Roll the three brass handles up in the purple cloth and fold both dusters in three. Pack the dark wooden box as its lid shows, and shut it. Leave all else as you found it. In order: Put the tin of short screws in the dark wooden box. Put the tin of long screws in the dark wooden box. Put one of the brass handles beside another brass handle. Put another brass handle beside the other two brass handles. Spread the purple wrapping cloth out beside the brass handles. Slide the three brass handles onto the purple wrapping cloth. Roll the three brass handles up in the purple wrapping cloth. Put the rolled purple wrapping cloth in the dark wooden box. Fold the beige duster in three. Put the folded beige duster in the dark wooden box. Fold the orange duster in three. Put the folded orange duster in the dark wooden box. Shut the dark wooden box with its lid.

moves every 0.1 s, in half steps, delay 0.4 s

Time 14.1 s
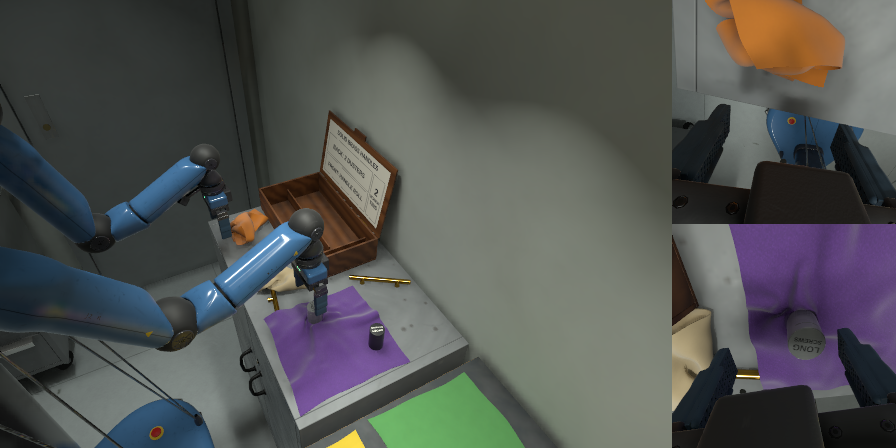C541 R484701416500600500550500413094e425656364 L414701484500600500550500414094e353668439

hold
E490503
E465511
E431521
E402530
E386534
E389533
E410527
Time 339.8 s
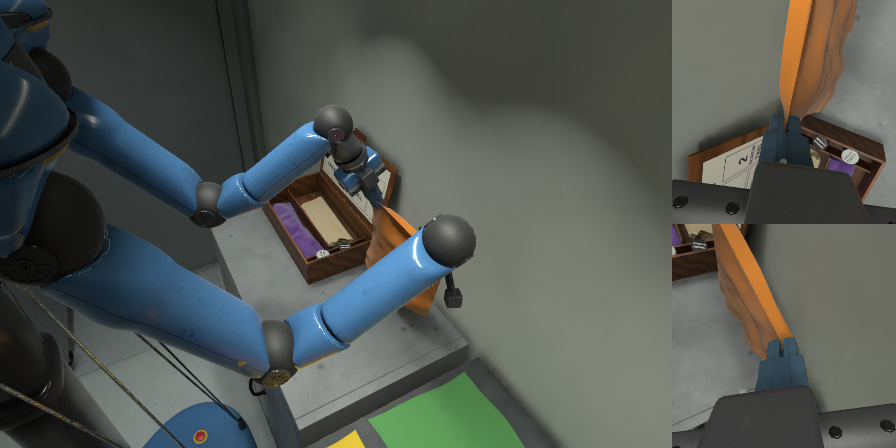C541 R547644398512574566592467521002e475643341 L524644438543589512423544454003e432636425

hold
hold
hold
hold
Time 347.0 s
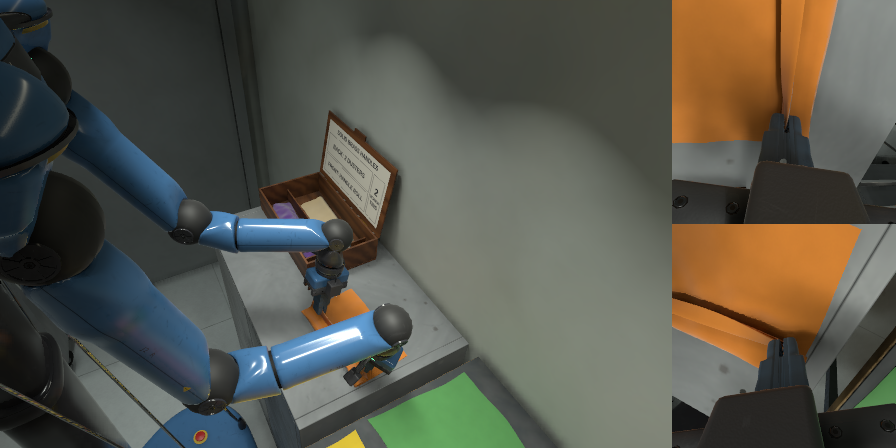C541 R517712377485596523584524452002e452654337 L490712415480597487416476452003e424642422

L498500501
hold
hold
R501498498 L498500501
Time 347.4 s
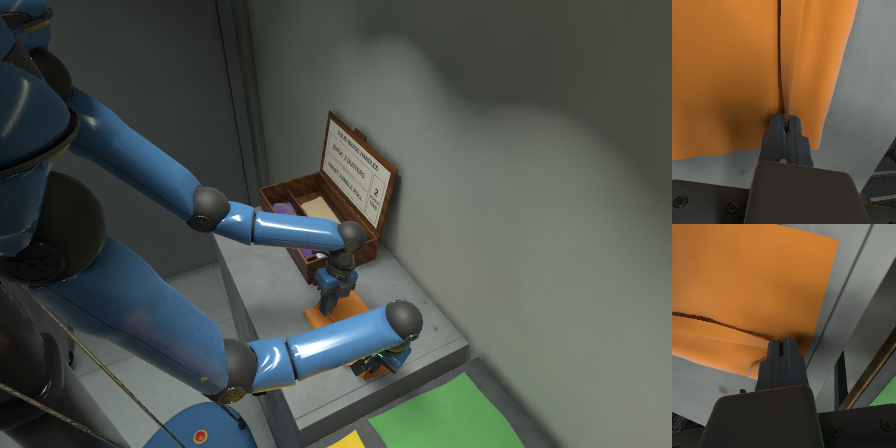C541 R521715379483597519578525443002e456652339 L493716417475596485417471452003e431636423

R492484498499498496500 L494490498503500497500
R485470496500494492500 L488478497504500495500
R479464494500492492500 L483474495504500493500
R477464493498492493500 L481474492504500493500
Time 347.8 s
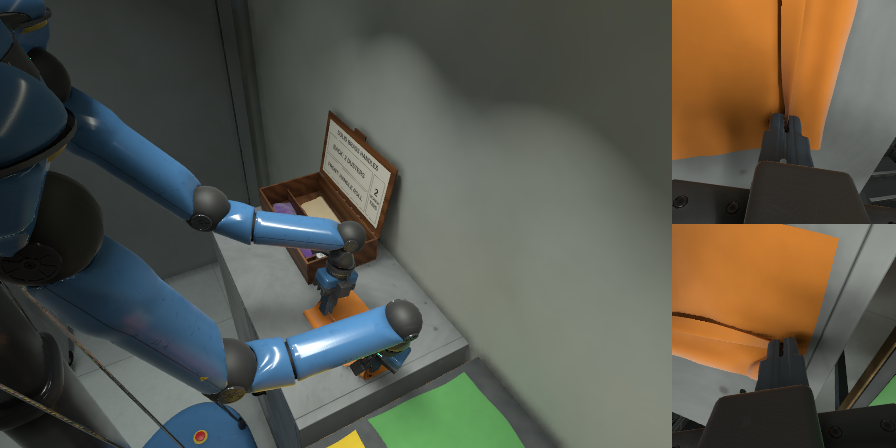C541 R520715379483597519578525443002e456652339 L492715417475596485417471452003e431636423

R478468491498492493500 L484478491504500493500
R478474489500492494500 L488482492506500493500
R480476490500490494500 L488486492506500495500
R478478489500488494500 L486486492504502495500
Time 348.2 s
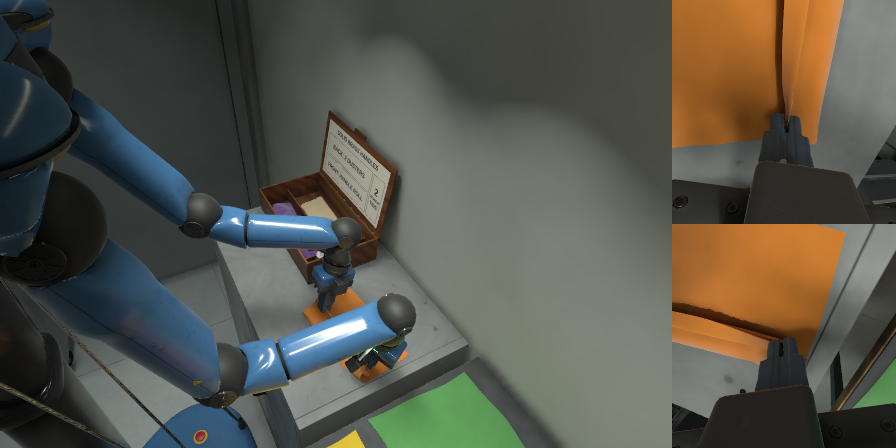C541 R517709378487598518582521447002e450654337 L490711416479597487416476451003e422643422

R476480489500488494500 L484486491502500494500
R474480488500488494500 L482488491502500494500
R472482488500488494500 L482488491504500495500
R475484486500488494500 L482490491504500495500
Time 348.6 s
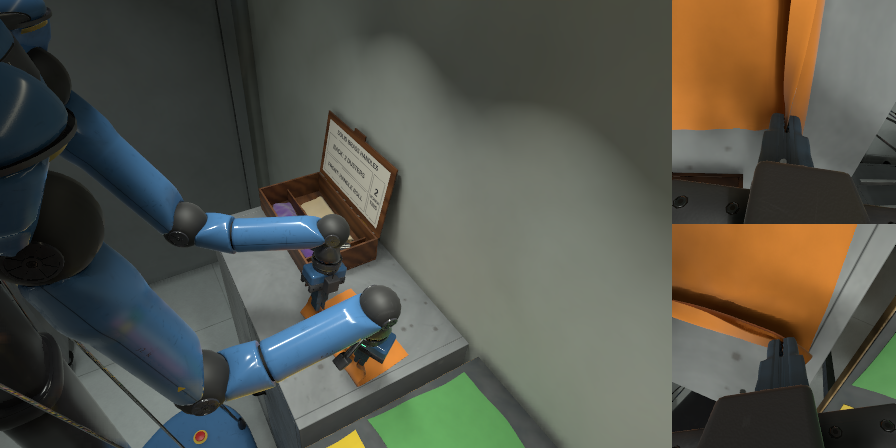C541 R512703376492598517587516452002e443656335 L487707414484598491415482450003e416647420

R475488484500488494500 L482492491504500495500
R475490484499488496500 L484494491504500495500
R484494491 L489498495
hold
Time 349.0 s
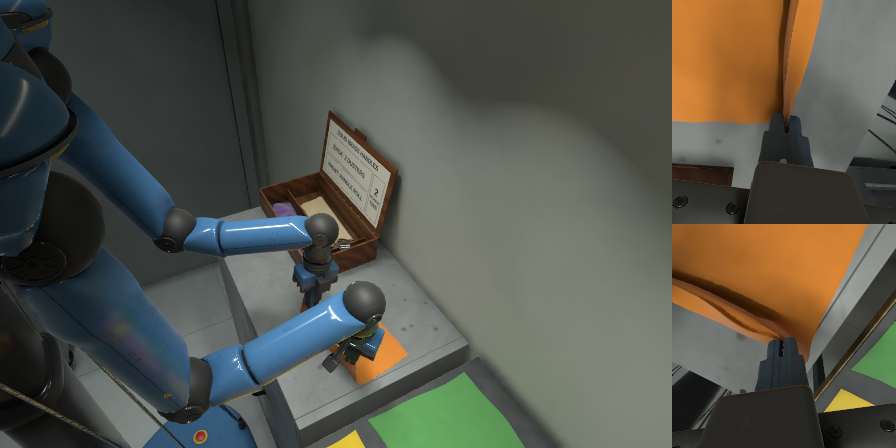C541 R507699373495599516591511461002e437657332 L483704412489599493414487450003e409650419

L500500500
hold
R502500501499500498500
hold
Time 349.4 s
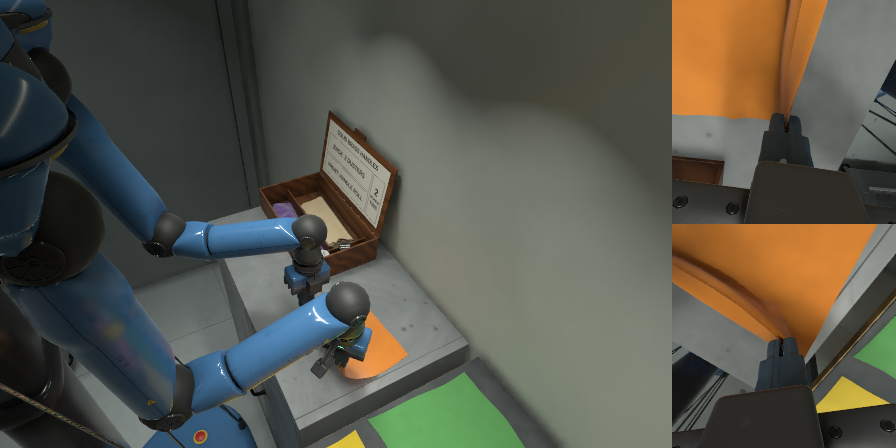C541 R502697371497599516594508467002e433657331 L480703411492600495414490450003e406651419

R507500504497504503500 L506500502499500502500
R516500509491512508500 L513500506497500503500
R524502511488516511500 L518502509496500505500
R525504514488516511500 L520504510496500505500
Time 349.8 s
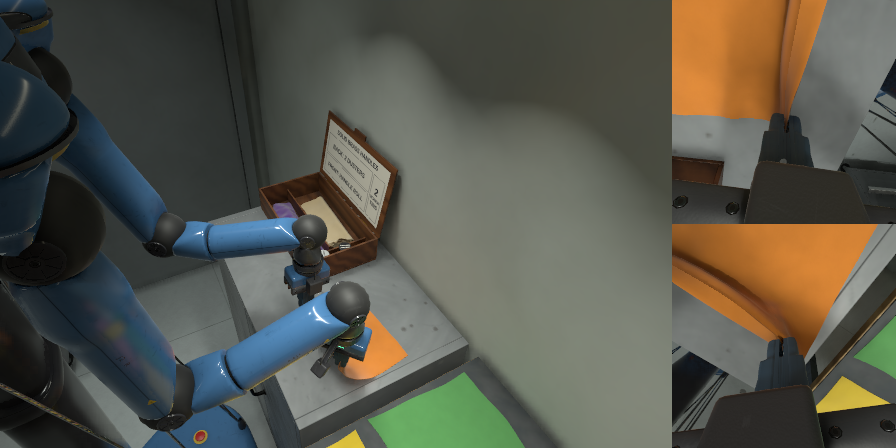C541 R503697371497599515594508466002e433657331 L481703411491599495414490450003e406651419

R523504513489514509500 L518506509496500505500
R522504511489514509500 L514504508496500505500
R522508511488516507500 L513506506496500505500
R522512511488516505500 L513510506496500505500
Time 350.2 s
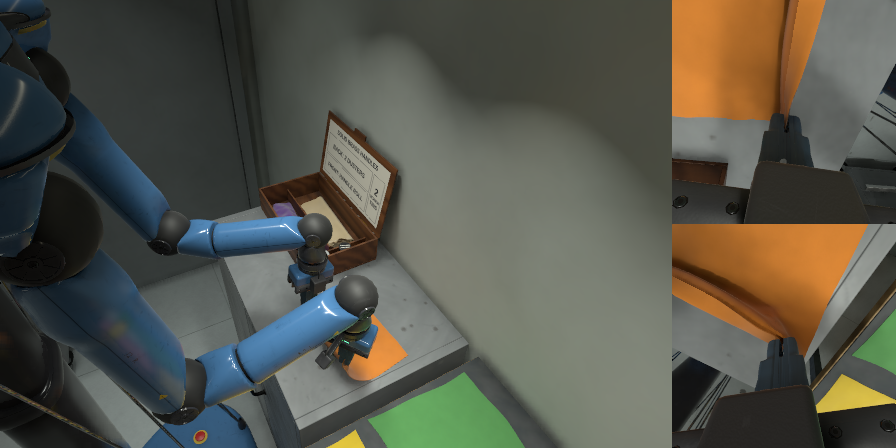C541 R507697373492599509590511457002e442656335 L483704412488599493414486450003e411649419

R522514511490516505500 L514514508498500506500
R522518511490518505500 L514516510498500506500
R518516509488518505500 L510512507496500505500
R513510506489516503515 L505508504497500503500
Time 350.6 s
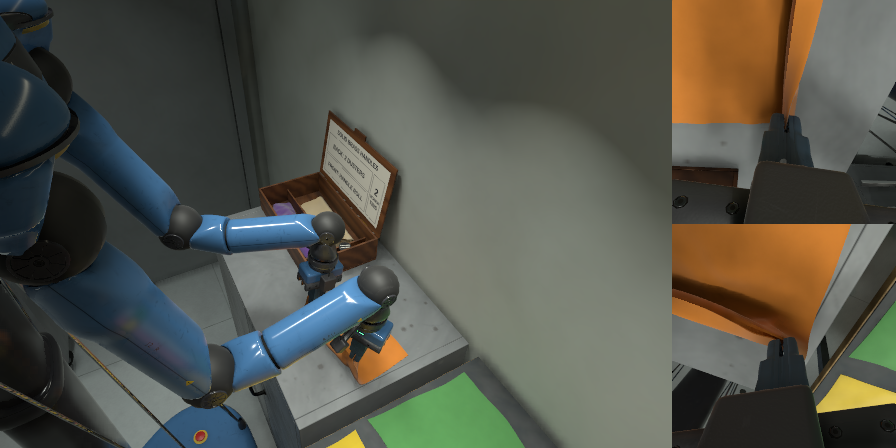C541 R512699375486599501583512446002e450654340 L487705414484598490415481451003e417646420

R508504502493510502500 L501504502499500502500
L500500500499500502500
R498498499
hold
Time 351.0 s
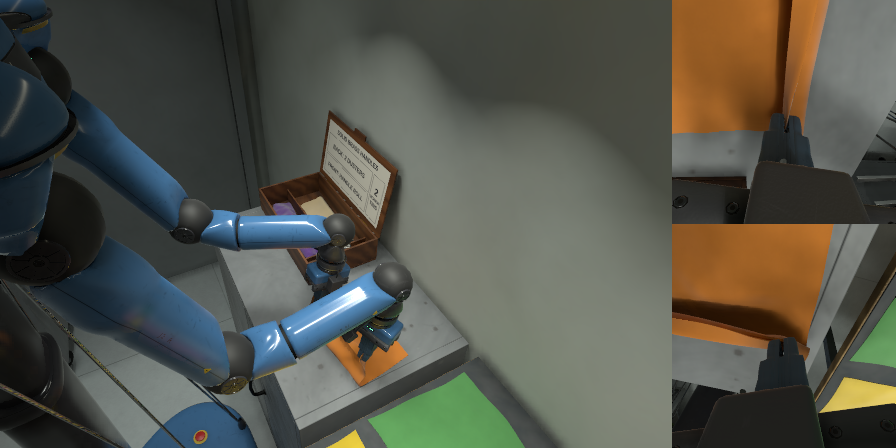C541 R516703378481598495575511435002e457651344 L490708415480597488416476451003e422643421

L500500500
R500500500500500500517
hold
R500500500
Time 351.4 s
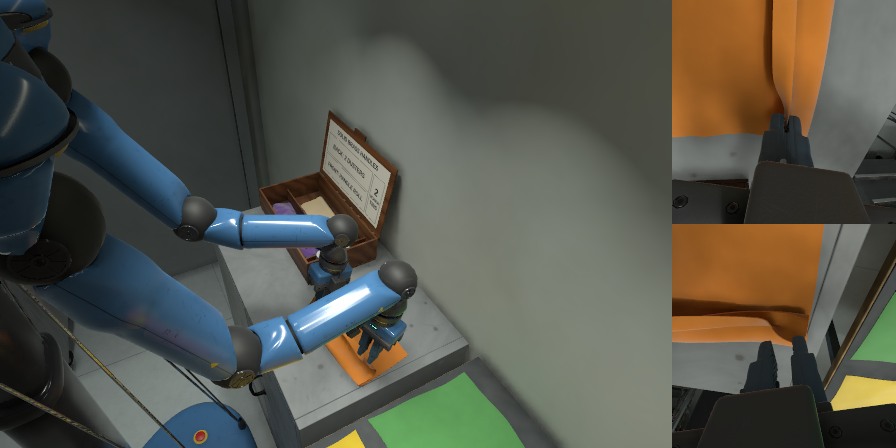C541 R517703378481598494573510432017e457651344 L490709416479597488416475451003e423642422

hold
hold
R501496502502492499500 L500500500499500502500
R507490504505480497500 L500504500
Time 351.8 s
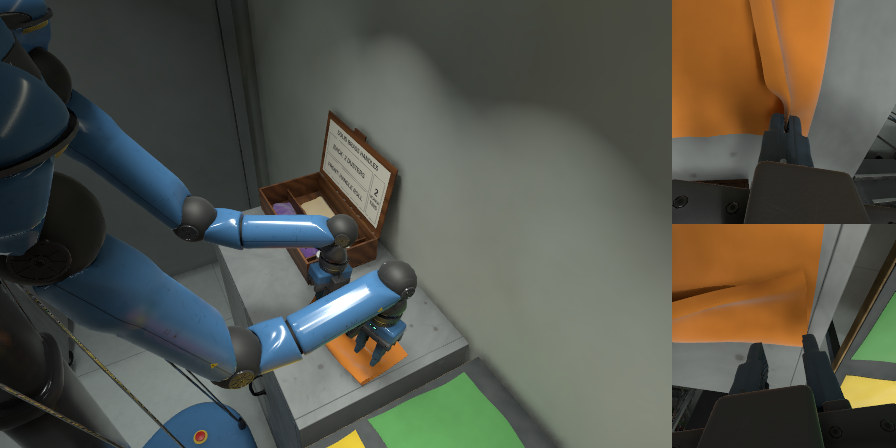C541 R517703378481598494573510432034e457651344 L490709416479597488416475451003e423642422

R512484508507476498500 L503508503497500503500
R516476511507474498500 L503512503497500503500
R521470512507474498500 L507516504497500503500
R523466513507476498500 L509518505497500503500
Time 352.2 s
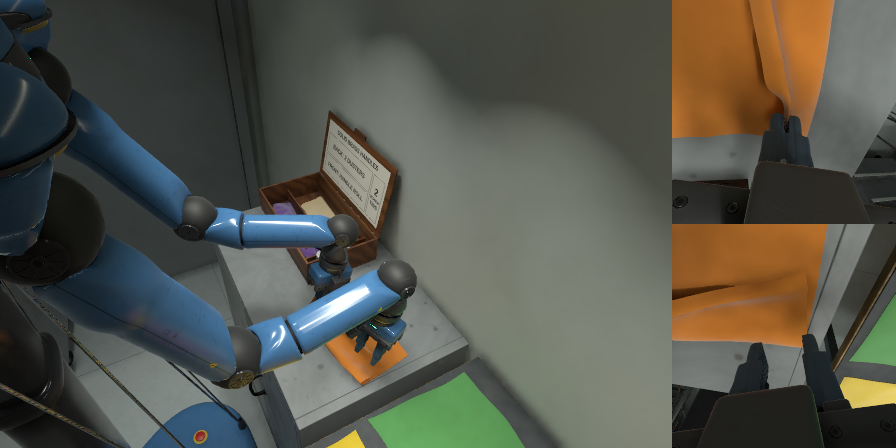C541 R518702378482598495579511440034e457651344 L490710416477597487416474452003e424642422

R516476509504484499500 L505512504
hold
R500498500
hold
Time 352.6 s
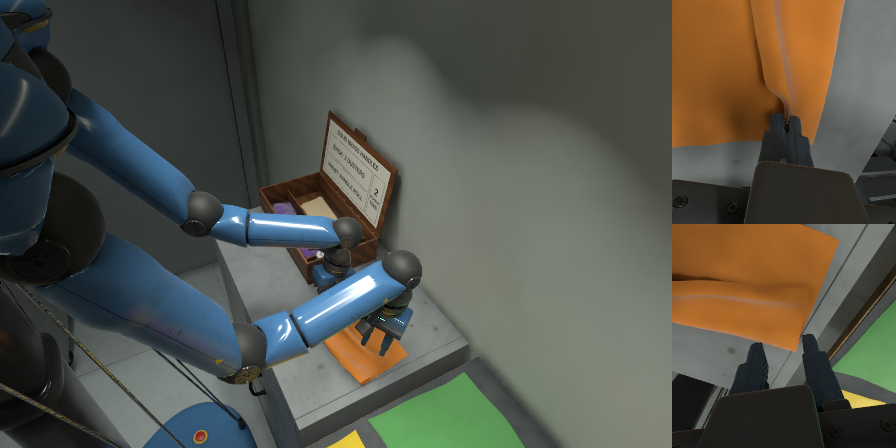C541 R522696381485599497588512455034e461649346 L491713417475596485417471452003e428638423

hold
hold
R503504503501492498500 L500506500
R505506504503484497500 L500510500
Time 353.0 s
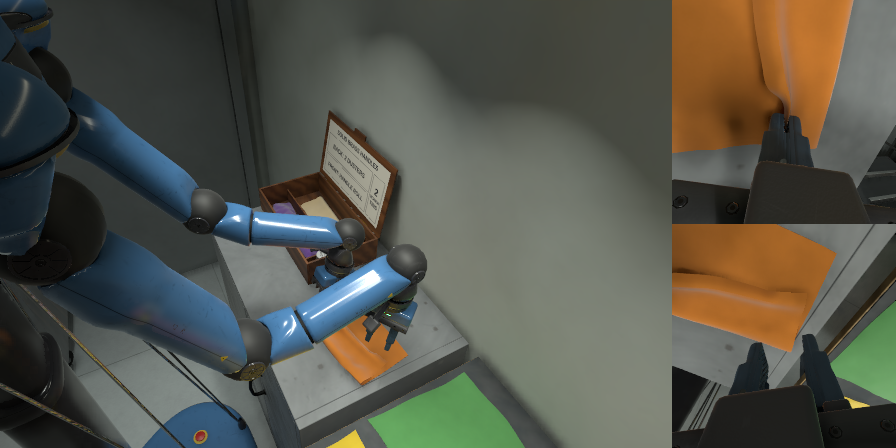C541 R523695381485599497590513457034e462648346 L492713417475596485417471452003e429638423

R505506504503480497500 L502508501
R504508501503480497500 L502504501500500500514
R503510503506476495500 L500502500500500500509
R503512503506470495500 L500500500500500500521
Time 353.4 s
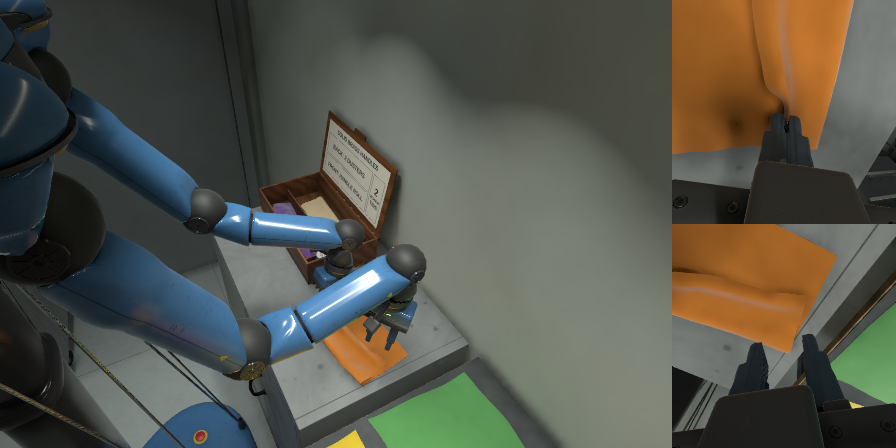C541 R523696382486599497592512463034e462649346 L491715417475596485417471452003e429638423

R503514503506468495500
R504516501504468495500 L500496500500500500513
R504516501504468495500 L505484504502500499500
R503518503502468494500 L511472505504500495516
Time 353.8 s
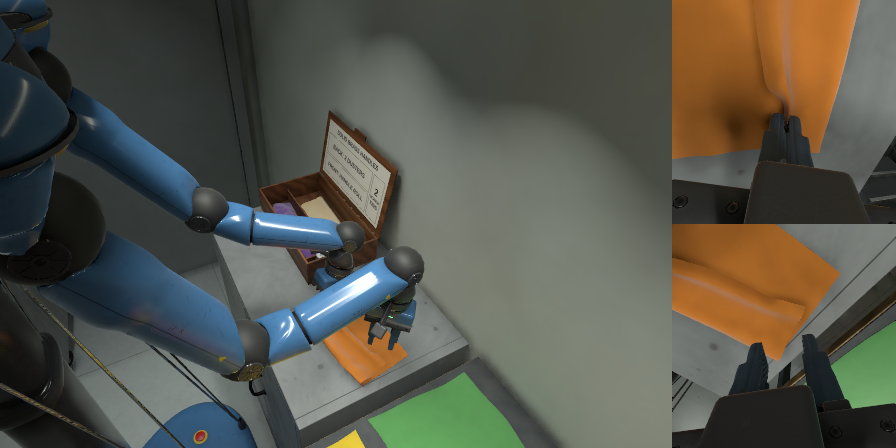C541 R525698382490599498598509485034e460649346 L492715417475596485417470452012e430637423

R503518503502470494500 L516466509504500495500
R502518501502470494497 L519468512504500495500
R502516501501472496500 L523480515505500491500
R502516501501474496504 L525494516508500488500
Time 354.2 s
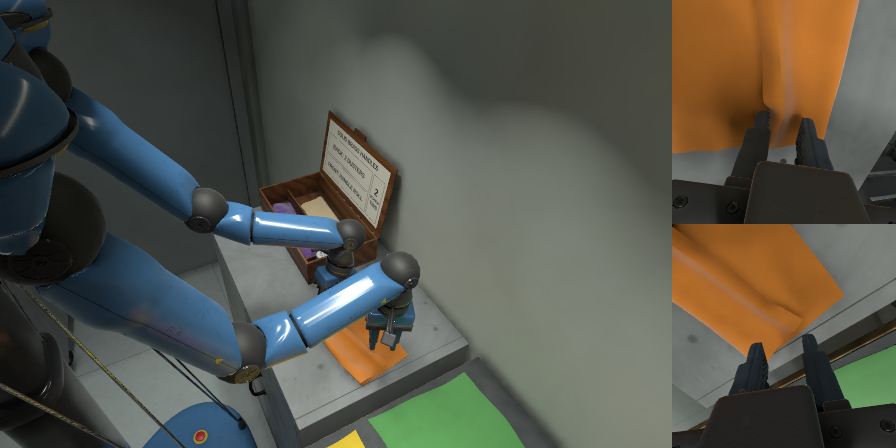C541 R525702383494600498600506507034e459650346 L493712418477596486417473452030e429638423

R502514501501476496500 L528500519508500486500
R502512501502476499497 L531502522508500486503
R501512502502476499500 L533504524508500486500
R503512503501478496497 L534506525508500486504
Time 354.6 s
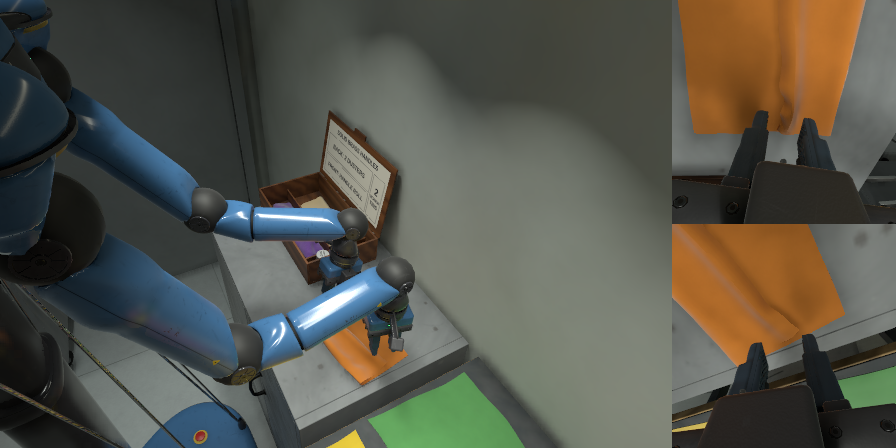C541 R526706383498600498596503528028e458650345 L498708421483598490415480451030e429638423

R502510501501478498500 L538508528508500486500
R500508500502478499500 L538510526508500488500
R500504500502486499500 L523506515505500491500
L507500504
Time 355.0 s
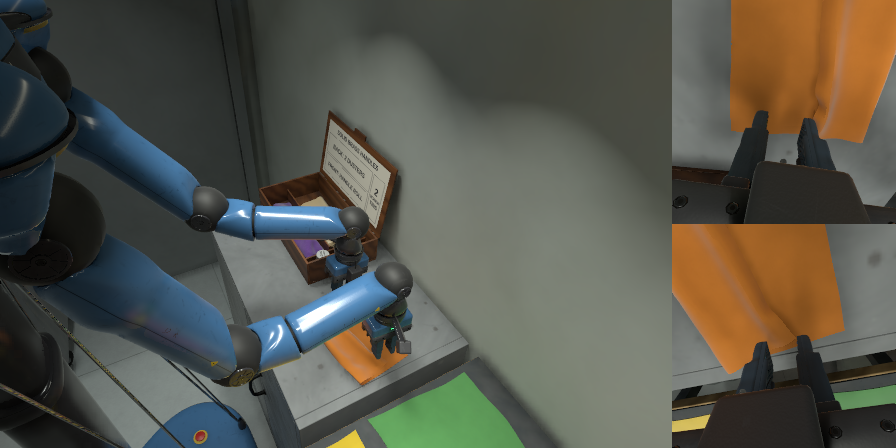C541 R526709383500600499588501547022e457651345 L507709426495600497414494450034e430637424

hold
hold
R500500500
hold
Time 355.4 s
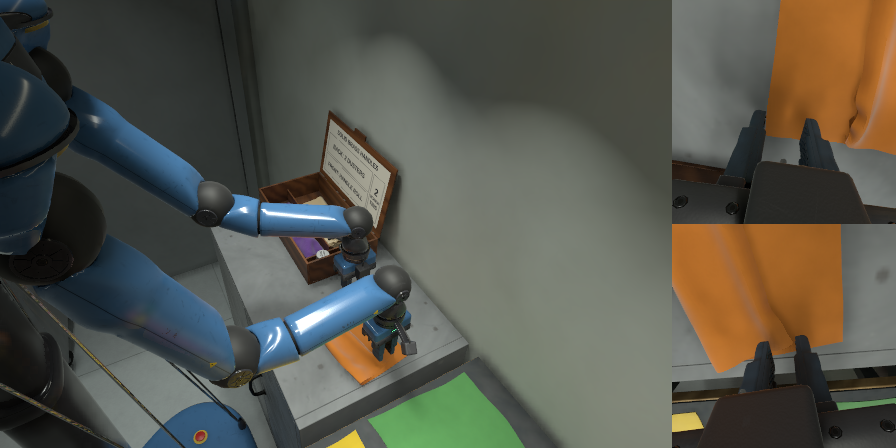C541 R527710383500600500584500555022e456651344 L511710429500600500413500450034e433635425

hold
hold
R498508499498500501500
R498518501497500503505
R499522504
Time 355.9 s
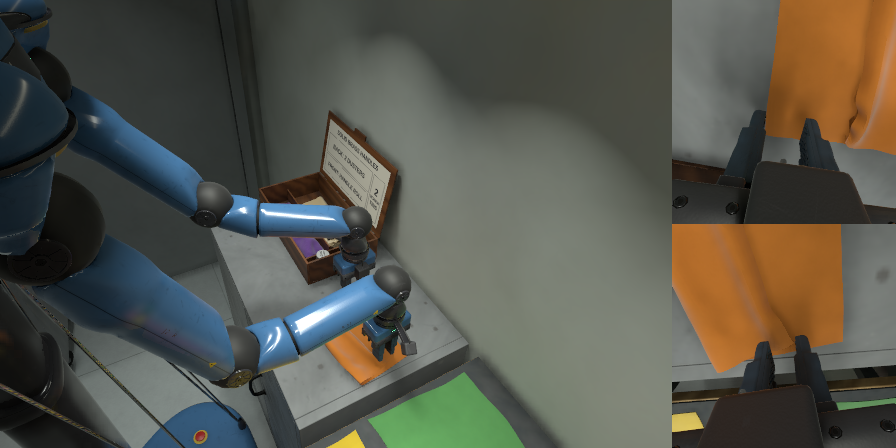C541 R527710383500600500584500554022e456651344 L511710429500600500413500450034e432635424

R499522502499500504500
R498522501497500503497
R499520502497500503500
hold
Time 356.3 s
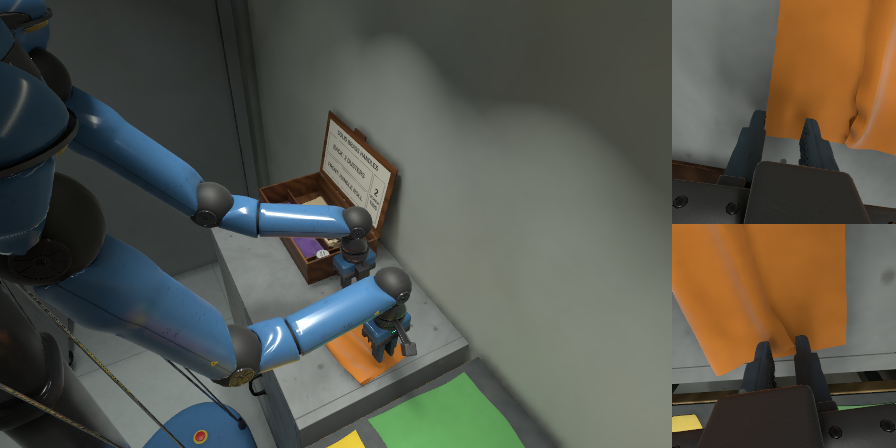C541 R526713384499600499584502554023e458650345 L511710429500600500413500450034e432635424

hold
R498500499
R498500499
hold
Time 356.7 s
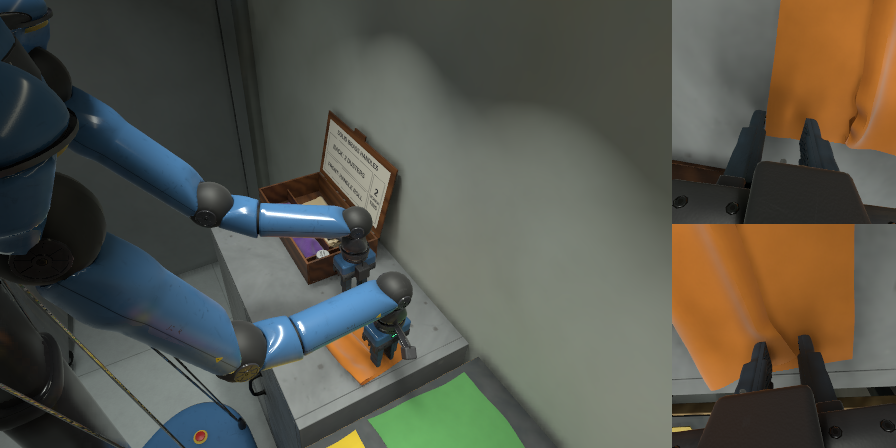C541 R526717384496600497584505554027e460649347 L511710429500600500413500450034e432635424

hold
hold
hold
R500500500
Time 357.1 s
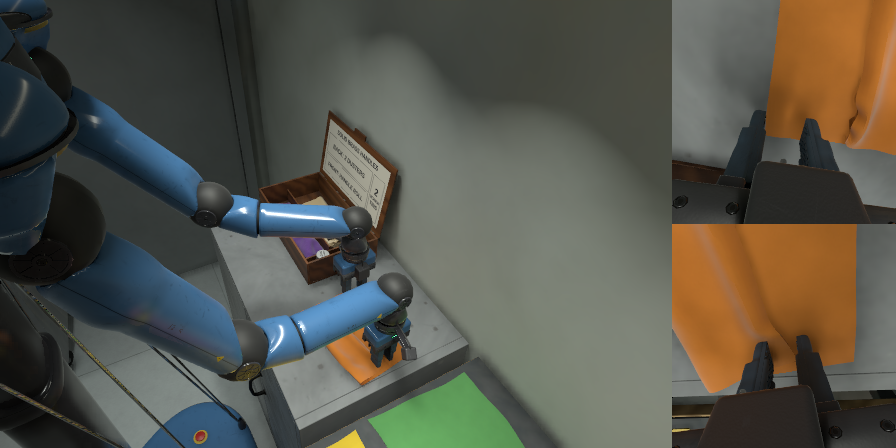C541 R526717384496600497584505554024e459649346 L511710429500600500413500450034e432635424

R498502499
hold
R498500499500500500505
hold
R499502498500500500510
R495502496
R493500496500500500514
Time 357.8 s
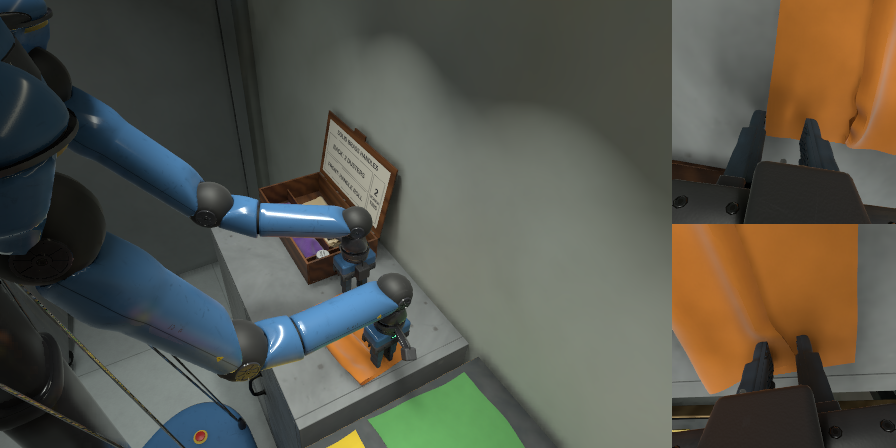C541 R526718384496600497584505554024e459649346 L511710429500600500413500450034e432635424

R493502496
R493502496500500500505
R493502496
R493504496500500500505
hold
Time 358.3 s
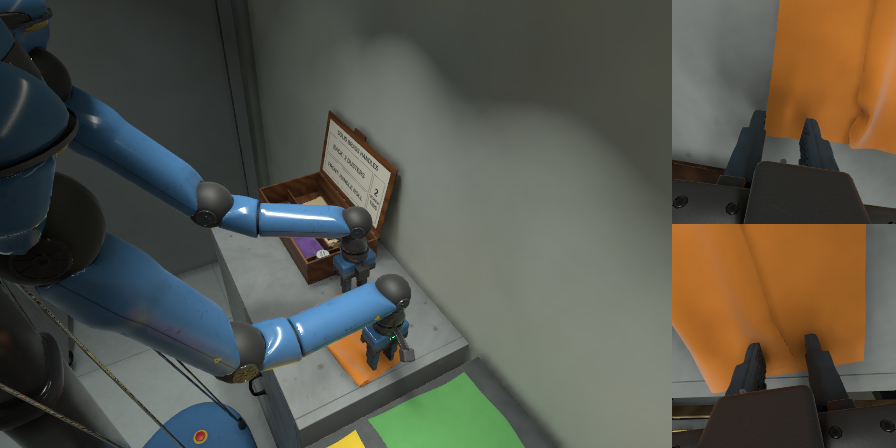C541 R525718383496600497584505554038e458650346 L511710429500600500413500450034e432635424

R497504497
hold
hold
hold
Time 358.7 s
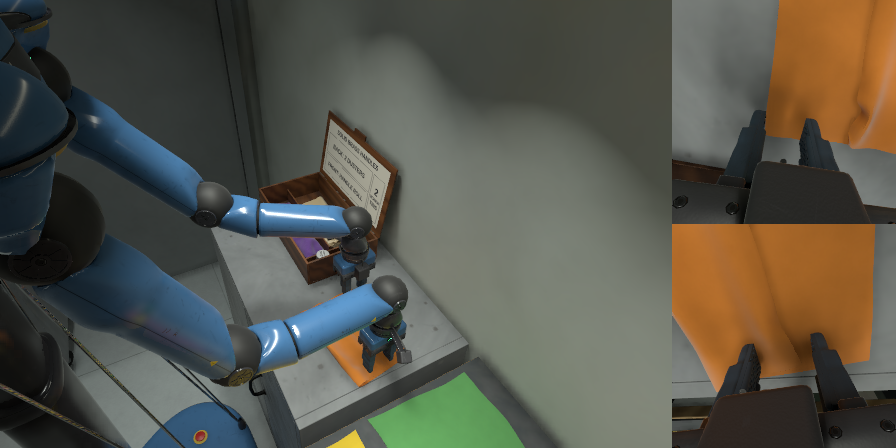C541 R524718383497600497584504554048e457651345 L511710429500600500413500450034e432635424

hold
R499506498500500500500
hold
R498506499501500498500
R498506499501500498504
R497506497
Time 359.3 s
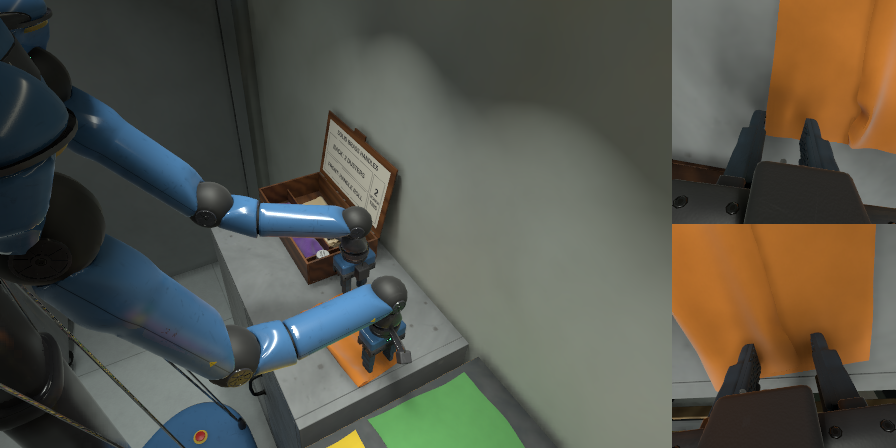C541 R524718383498600498584503554048e456651345 L511710429500600500413500450034e432635424

R497506497499500502508
R495508496
R493508494499500502512
R492506493
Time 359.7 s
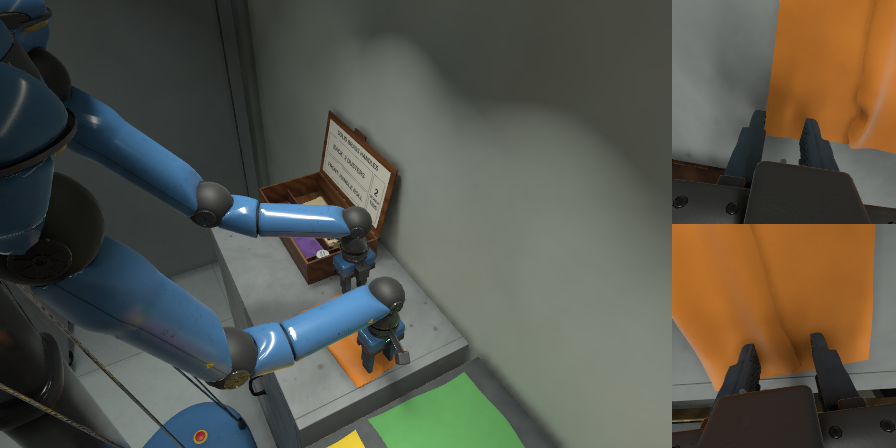C541 R524718383499600498584501555048e455651344 L511710429500600500413500450034e432635424

R493506496499500502504
hold
R497508497
hold
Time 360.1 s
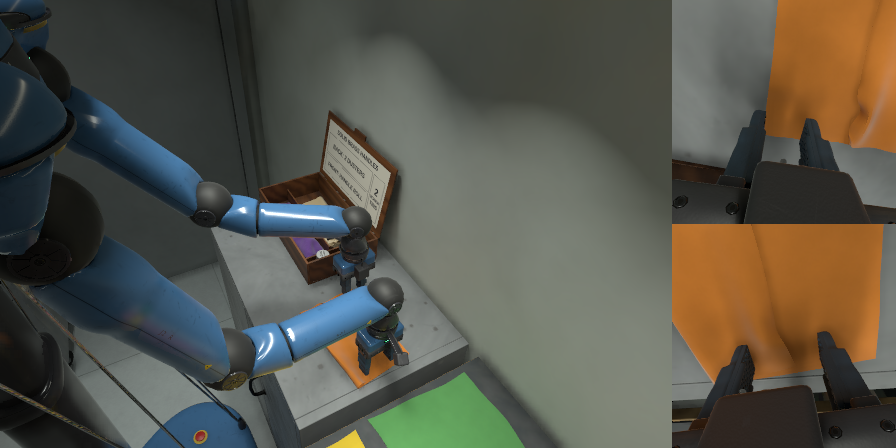C541 R523718382499600498584502555060e454652344 L510710429500600500413500450034e432635424

hold
hold
R501484502502500501500 L504502501500494500496
R508466509502500499490 L505506504500490500495
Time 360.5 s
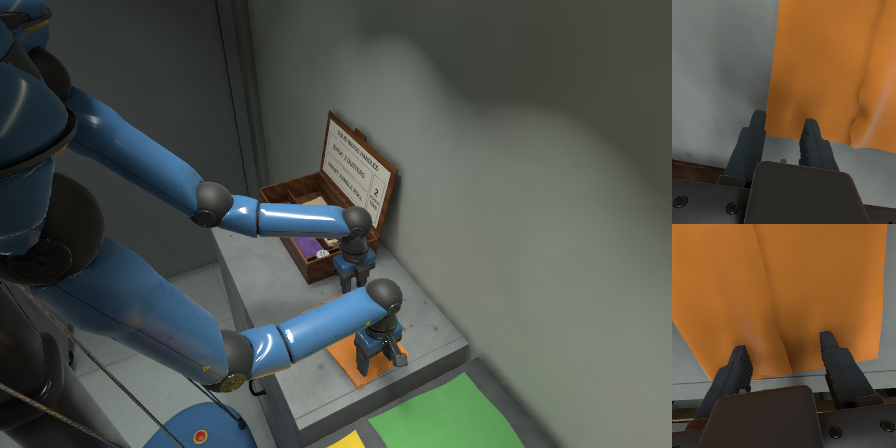C541 R522718382499600498584501555064e454652343 L511710429500600500413500450034e432635424

R524468519503500497486 L505508504
R533482530501500498471 L503508503500498500500
R541492537 L505508506
R545498540500500500468 L504508507500500500496
R543510540 L505512506
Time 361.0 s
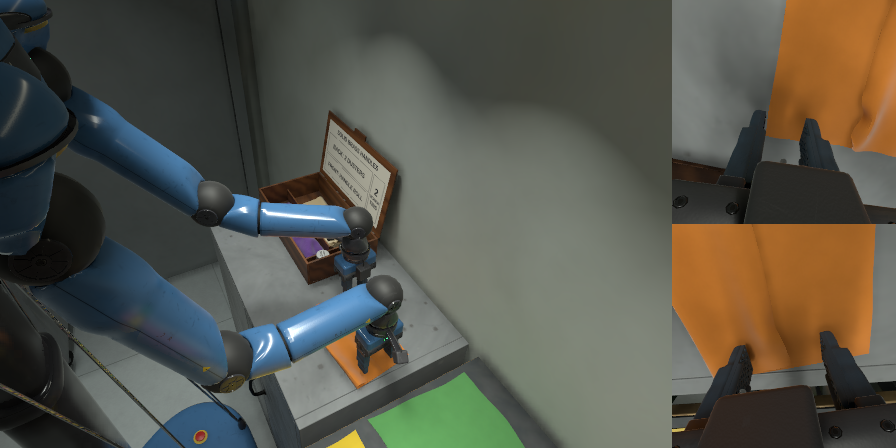C541 R524714383500600500584500555064e455652344 L511711430500600500416500446034e434634425

R534520533 L503516505
R520516518 L501510502
hold
hold
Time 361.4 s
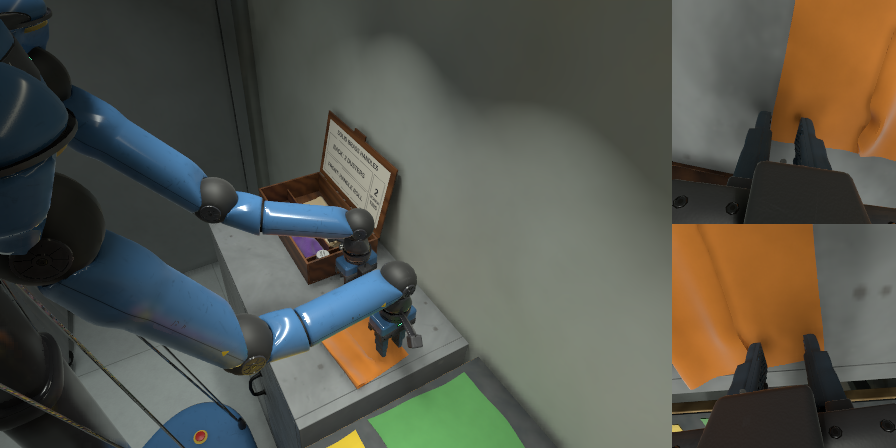C541 R534713392500600500584500555025e466645351 L512714431500600500416500446025e436631425

hold
hold
hold
R502506501 L502506501
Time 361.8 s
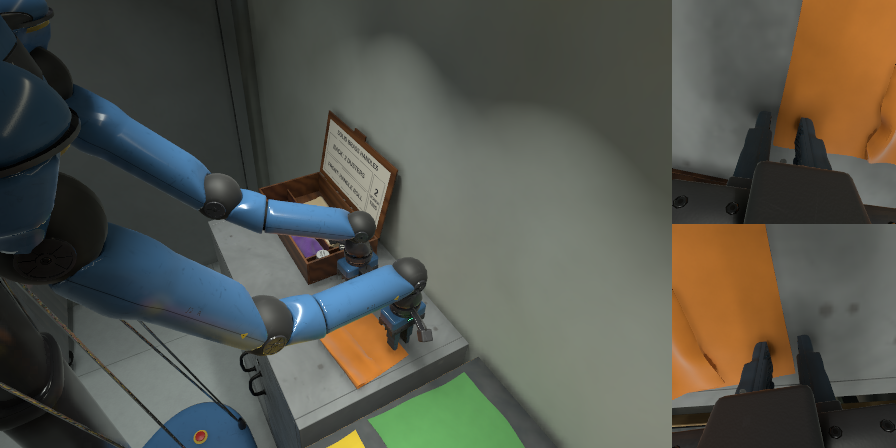C541 R537716395500600500584500555025e469643354 L513715431500600500416500446025e437630426

R502510501 L500512500
R500510500 L500514500
R500508500 L500512500
R500506500 L500506500
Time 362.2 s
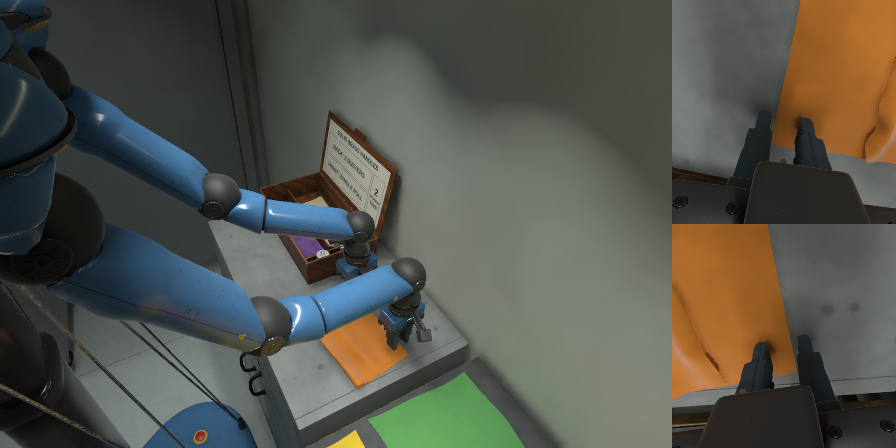C541 R537716394501600500584499555025e469643354 L513715431500600500416500446025e438630426

L498502499
hold
hold
hold
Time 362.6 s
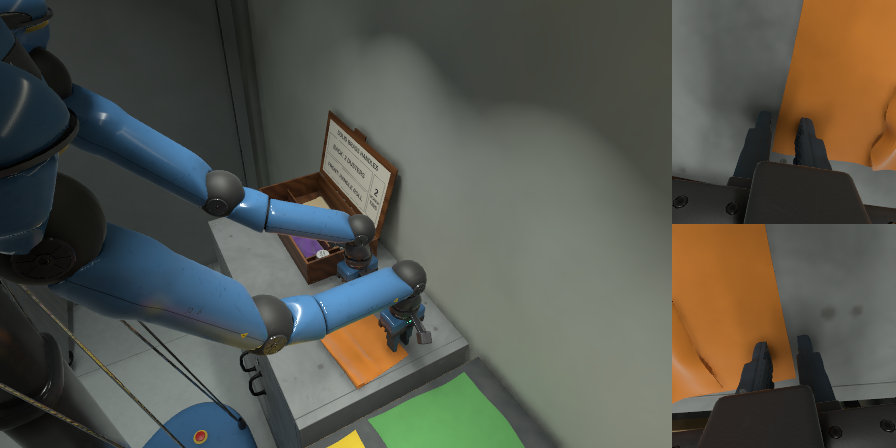C541 R537718395501600500584499555025e470642354 L513718431500600500416500446025e439628426

R500502500 L500504500
R500504500 L500506500
R498506499 L500506500
R498508499500500500494 L500508500500500500495
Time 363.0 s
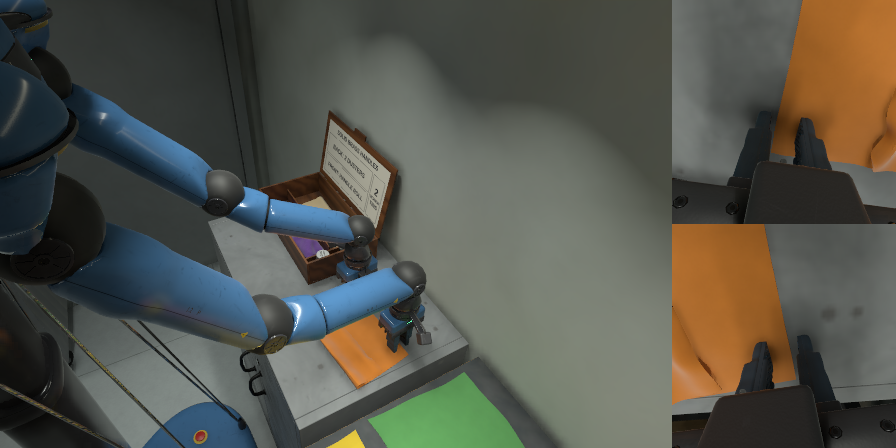C541 R537718395501600500584499555025e470642354 L513718431500600500416500446025e439628426

L498508499
R498506499499500502490 L496506499500500500490
R497506497
R493506496500500500485 L495506496500498500492
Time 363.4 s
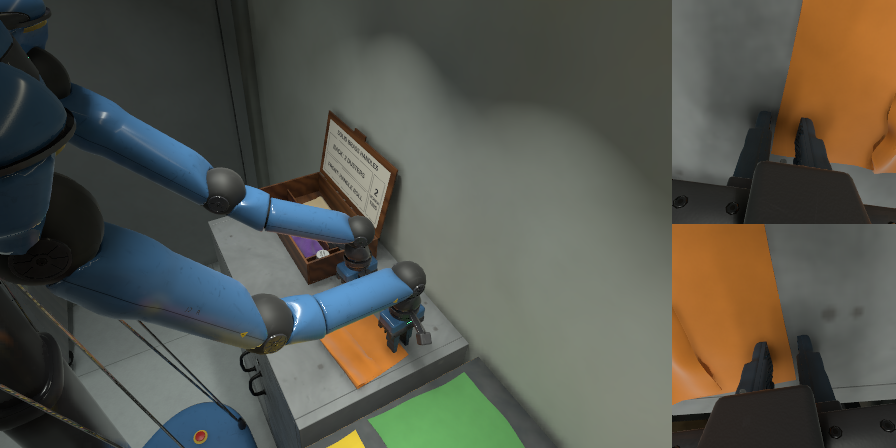C541 R537718395501600500584499555025e470642354 L513718431500600500416500446025e441626426

R493506496 L493506496
R491506495500500500495 L491506495500500500496
R492508493 L491508495
R492510493 L493508496499500502495
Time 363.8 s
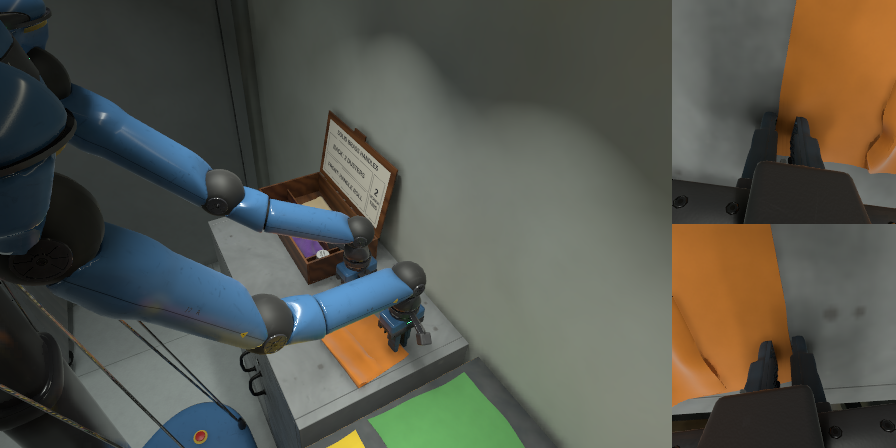C541 R536718394501600500584499555012e469643354 L512718431501600500416500445012e439628426

R493508494 L493508496
hold
hold
L494508498
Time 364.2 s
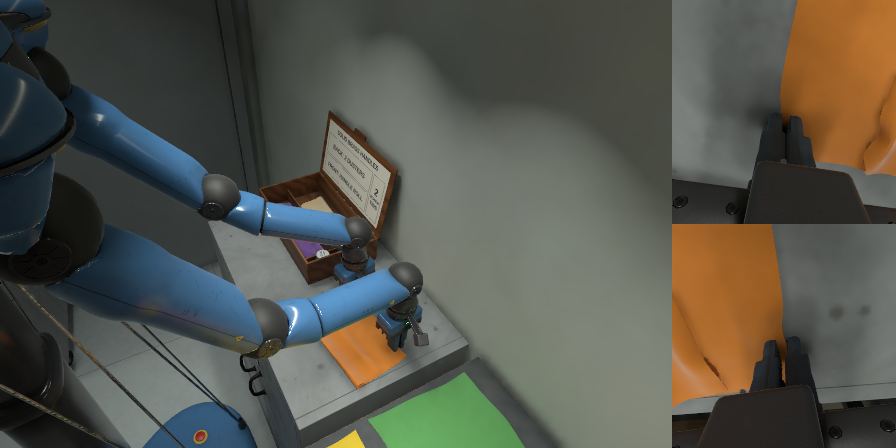C541 R535718394501600500584499555008e468644353 L511718430501600500416500445000e437630425

hold
hold
hold
R495494496 L495492496
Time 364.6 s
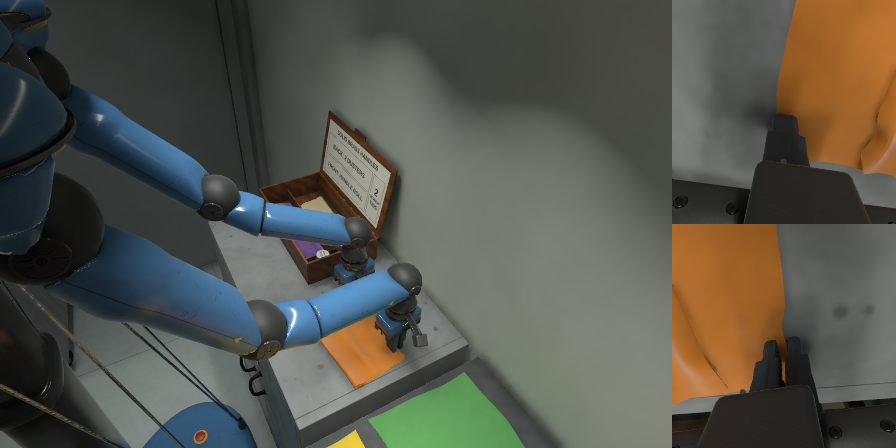C541 R535718393501600500584499555008e467644352 L511718430500600500416500445000e436631425

R492478493 L491476495
R492468493 L492464493
R492466493500500500495 L492464493
R498500499 L498500499
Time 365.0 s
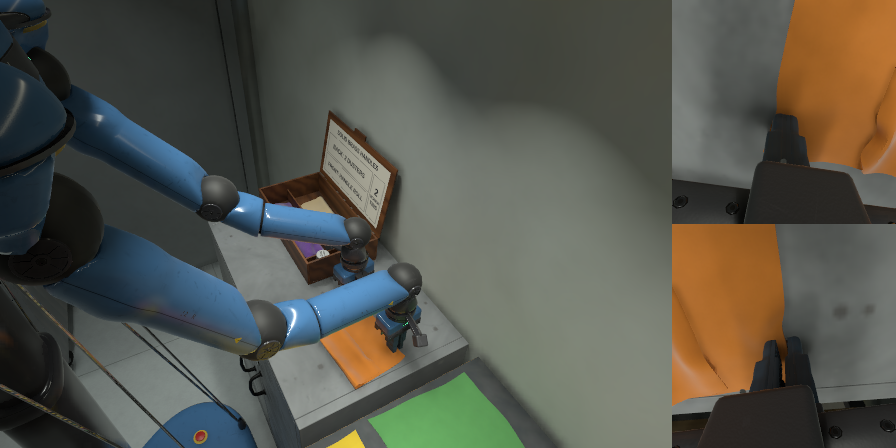C541 R534717393501600500584499555005e467645352 L510718430500600500416500445000e435632425

hold
hold
hold
hold
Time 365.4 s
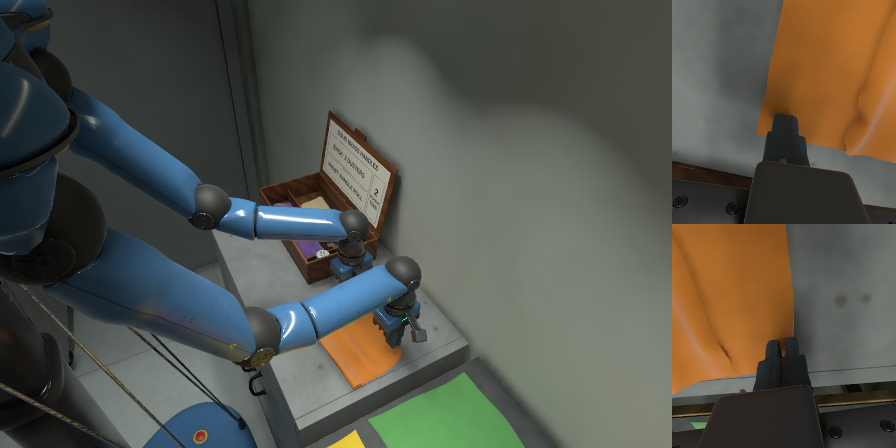C541 R533713392501600500584499555004e465646351 L509713429500600500416500445000e432635424

R498498499500502500513 L500500500500502500514
R498500499500502500525 L501500502500502500525
R498502499500502500500 L505502504500502500500
R500504500500502500538 L505504504501502498535
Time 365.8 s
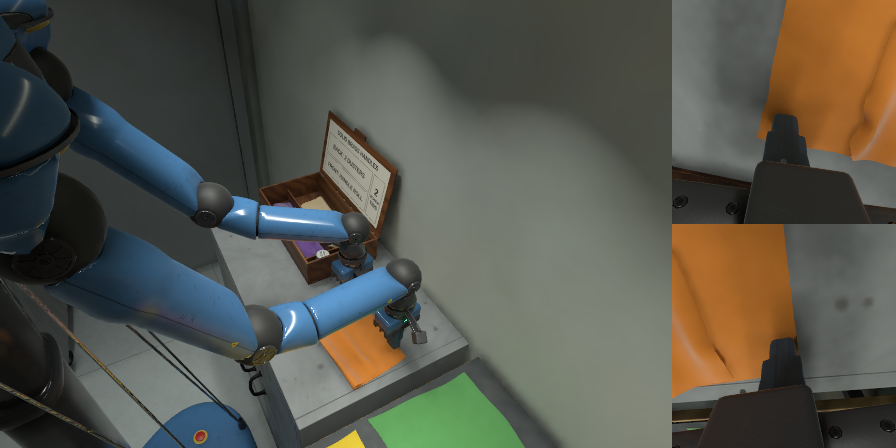C541 R534714392501600500584499555000e465646351 L510714429500600500416500445000e432635424

R502506501500502500500 L504506501501502498500
R502506501500502500500 L502506501500502500500
R500508500 L502506501
R498508499 L500508500
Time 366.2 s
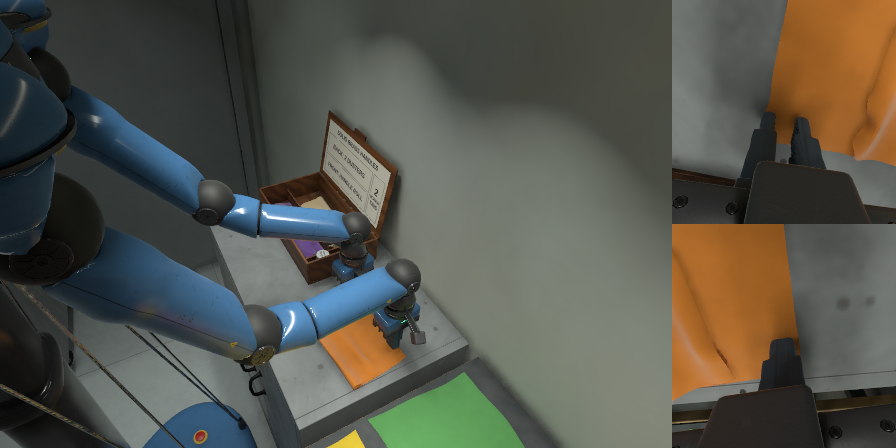C541 R533715392501600500585500553000e465646351 L510715430500600500415500447032e434634425

R498510499 L498510499
R498510499 L498510499
R500506500 L500506500
hold
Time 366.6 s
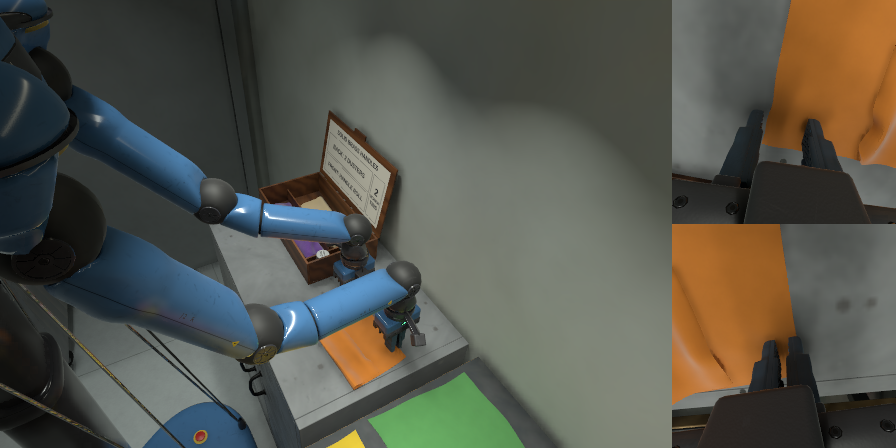C541 R534716392501600500585500552024e466645351 L511716430500600500415500447038e435633425

hold
hold
hold
hold
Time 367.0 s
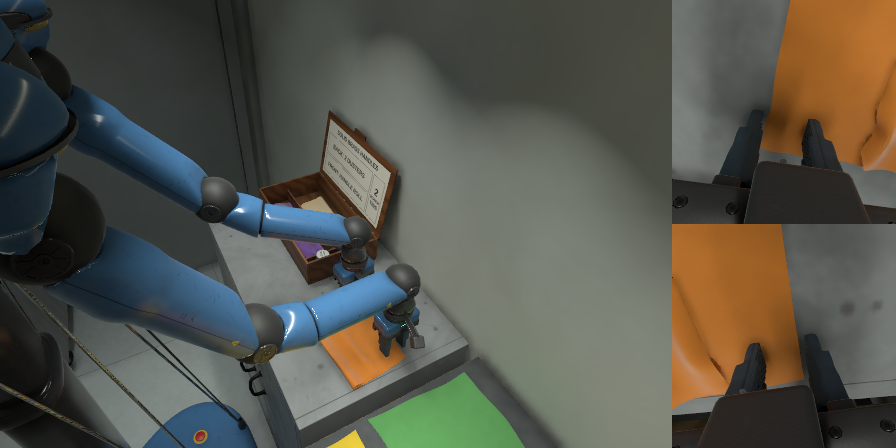C541 R534718392501600500585500552038e466645352 L511718430500600500415500447038e435632425

L500502500
R500504500 L500504500
L500506500
R500502500 L500506500
R500504500 L500508500
hold
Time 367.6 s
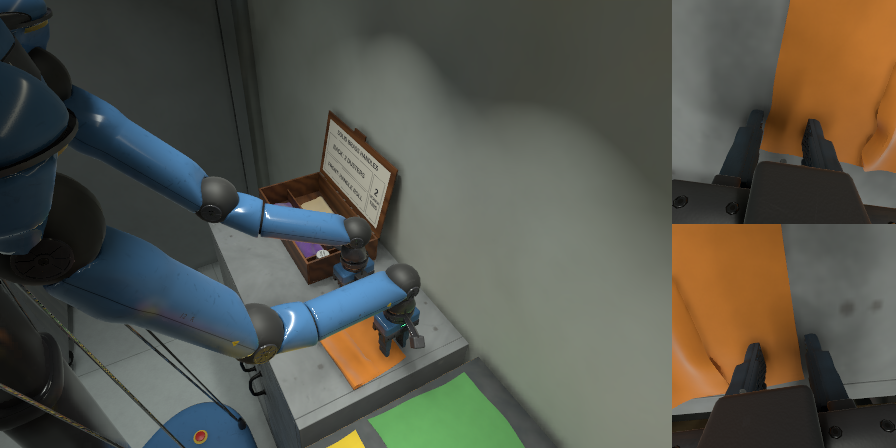C541 R533718392501600500585500552038e466645352 L511718430500600500415500447038e436632425

R500506500500502500495 L498506499500500500494
R498506499
R498506499500500500500 L498508499
L498508499500500500505
